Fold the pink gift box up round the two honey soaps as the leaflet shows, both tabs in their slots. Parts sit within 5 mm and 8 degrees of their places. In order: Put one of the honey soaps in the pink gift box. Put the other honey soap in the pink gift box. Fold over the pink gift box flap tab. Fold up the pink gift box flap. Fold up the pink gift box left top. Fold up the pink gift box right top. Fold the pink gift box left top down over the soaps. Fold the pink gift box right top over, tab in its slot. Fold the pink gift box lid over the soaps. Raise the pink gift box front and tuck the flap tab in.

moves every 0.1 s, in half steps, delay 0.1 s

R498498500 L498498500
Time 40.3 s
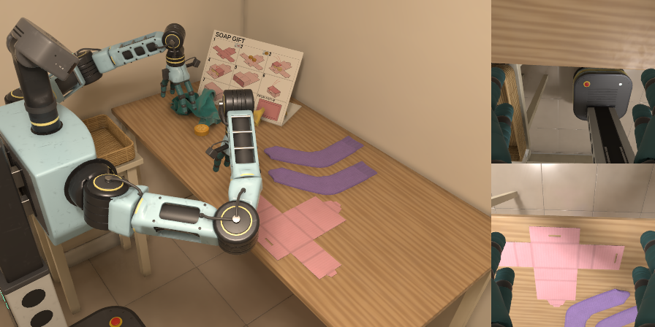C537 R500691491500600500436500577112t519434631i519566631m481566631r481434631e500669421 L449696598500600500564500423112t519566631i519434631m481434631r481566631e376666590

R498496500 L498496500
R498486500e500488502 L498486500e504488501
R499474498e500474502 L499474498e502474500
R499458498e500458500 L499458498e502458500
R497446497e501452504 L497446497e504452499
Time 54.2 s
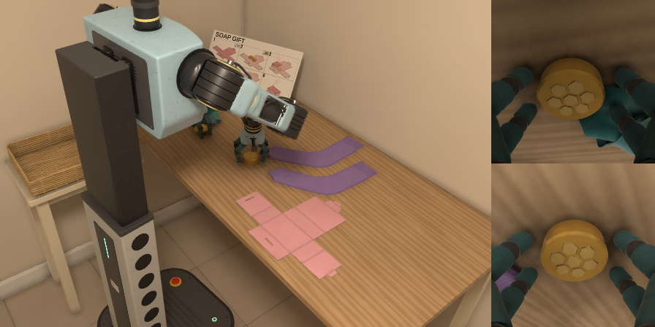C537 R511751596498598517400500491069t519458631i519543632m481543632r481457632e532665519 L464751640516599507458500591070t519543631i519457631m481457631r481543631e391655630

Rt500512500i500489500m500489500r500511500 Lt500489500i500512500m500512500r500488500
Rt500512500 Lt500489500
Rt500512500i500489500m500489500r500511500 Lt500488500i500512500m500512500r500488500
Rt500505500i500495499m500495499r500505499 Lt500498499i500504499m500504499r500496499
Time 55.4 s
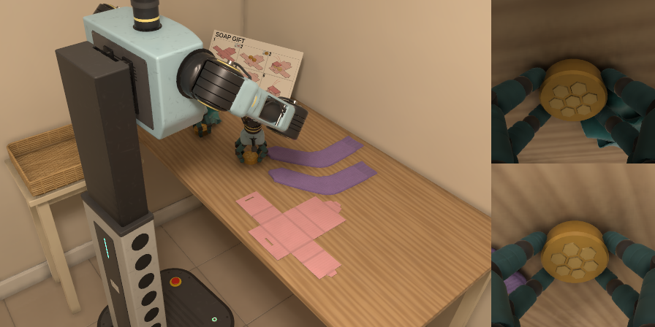C537 R511751596499598517400500491045t519471631i519532631m481528631r481474630e532665519 L464751640516599507458500591045t519530631i519470631m481472630r481527631e391655630

hold
R499476498500482500500 L498464483500510500500
R497456497500460500500 L492434465500522500500
R491448496500438500500 L485434431502538500500
R481458492500426500500 L478460400500552500500
R473472492500420500500 L475486379500560500500
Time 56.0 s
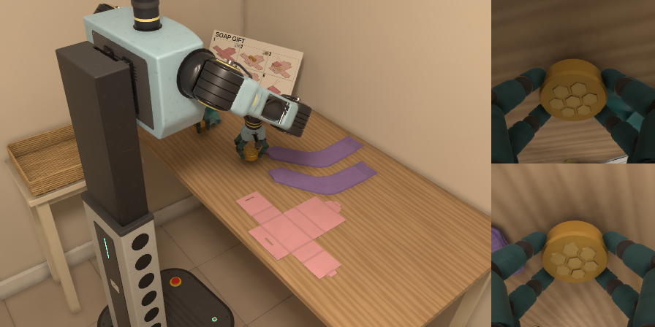C537 R511746596496598517404500473045t519471631i519532631m481528631r481474630e535662519 L463744635517598506468500595045t519530631i519470631m481472630r481527631e387651631

R467482490500418500500 L472496374500562500500
R461490491500418500500 L474502373500560500500
R460494489500416500500 L478502374498554501500
R458498488500416500500 L502502384498536501500
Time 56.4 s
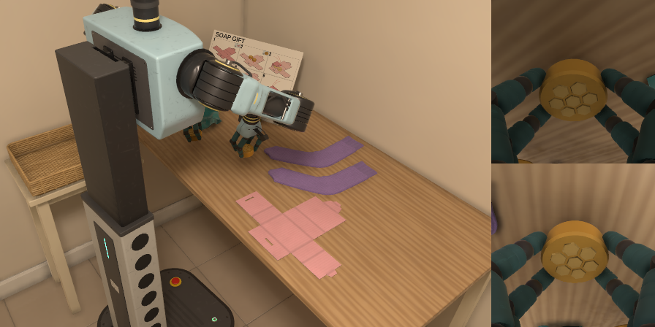C537 R505742595488599513428500431045t519471631i519532631m481528631r481475630e536659521 L458742614518598500503499600045t519530631i519470631m481472630r481527631e383651629

R456500488500420502500 L530500398e548540495
R448500486500432502500 L552500428
R440500486500446502500 L559498458
R438500486500468500500 L541498481
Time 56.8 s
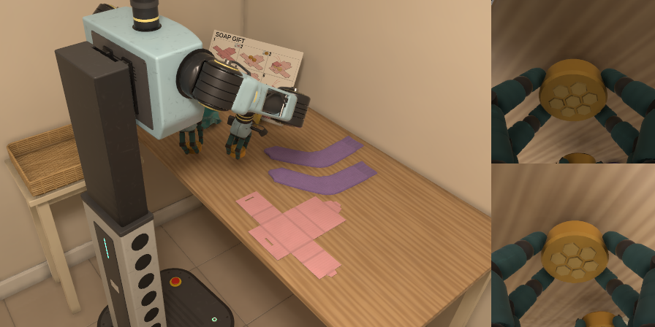C537 R496742592483598505471500404045t519471631i519532631m481528631r481475630e533658525 L463743596517599497519500598045t519530631i519470631m481472630r481527631e392658628

R440502484 L520498492
R458500488
hold
hold
